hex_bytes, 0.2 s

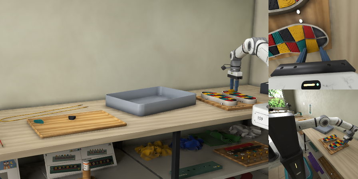R 684 425 2286, 0 100 1, -27 -1 96, 44. Base. Camera 492, 0 19 98, 100 -1 0

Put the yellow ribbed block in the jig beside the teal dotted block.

7FF802831800800800A6E800800800
